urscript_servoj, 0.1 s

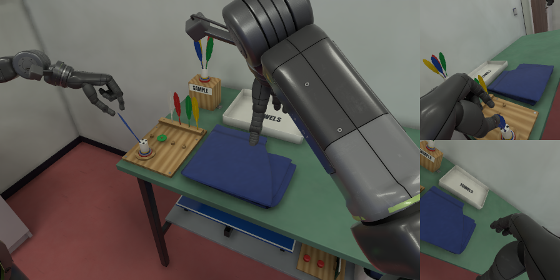R joints 85 56 -55 118 -111 98 -127, 455 -241 332, 0 0 -100, 100 0 0, 96, tips 15 -12 123, 21 106 124, 4 106 125, -13 107 122, -28 104 102. L joints 51 71 -53 114 95 -35 4, 460 202 202, 8 -47 -88, -82 47 -33, 6, tips 15 -32 124, 16 -62 126, 6 -44 74, -10 -40 66, -21 -39 60. Torso joints 312. Base. Camera 82 -363 608, 64 42 -64, 54 -84 -1
servoj([1.4899, 0.9766, -0.9573, 2.0549, -1.9414, 1.7113, -2.2163]) # right
rq_move(0) # right
set_thumb([0.015, -0.012, 0.123]) # right
set_index([0.021, 0.106, 0.124]) # right
set_middle([0.004, 0.106, 0.125]) # right
set_ring([-0.013, 0.107, 0.122]) # right
set_little([-0.028, 0.104, 0.102]) # right
servoj([0.8870, 1.2398, -0.9243, 1.9937, 1.6595, -0.6067, 0.0647]) # left
rq_move(240) # left
set_thumb([0.015, -0.032, 0.124]) # left
set_index([0.016, -0.062, 0.126]) # left
set_middle([0.006, -0.044, 0.074]) # left
set_ring([-0.010, -0.040, 0.066]) # left
set_little([-0.021, -0.039, 0.060]) # left
set_torso([0.312])
set_base([0.000, 0.000, 0.0000])

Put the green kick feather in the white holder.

servoj([1.4896, 0.9764, -0.9575, 2.0539, -1.9418, 1.7106, -2.2170]) # right
servoj([0.9722, 1.1856, -0.9420, 1.9918, 1.4851, -0.6991, 0.2768]) # left
rq_move(239) # left
set_index([0.015, -0.062, 0.126]) # left
set_ring([-0.010, -0.040, 0.065]) # left
